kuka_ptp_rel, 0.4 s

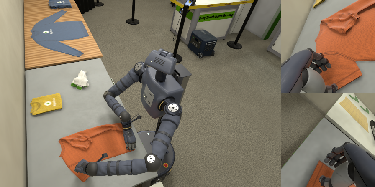R joints 50 7 -79 112 50 -70 7, 300 162 842, 0 0 -100, 2 100 0, 33, tips 15 23 124, 21 71 126, 4 71 125, -12 71 122, -27 73 109. L joints 79 44 -95 70 115 -47 -49, 631 224 842, 0 0 -100, -48 88 0, 40, tips 15 -19 124, 21 -74 126, 4 -75 125, -12 -75 122, -27 -78 109. Torso joints 662. Base. Camera 624 785 2026, -35 -63 -69, -91 42 8

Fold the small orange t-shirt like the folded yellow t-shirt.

R: PTP_REL {A1 -1.52, A2 0.50, A3 -1.30, A4 -1.50, A5 -1.43, A6 2.16, A7 -1.17}
L: PTP_REL {A1 -2.27, A2 -0.86, A3 0.63, A4 -1.62, A5 -0.02, A6 1.05, A7 -1.62}
L: GRIP(40.6)
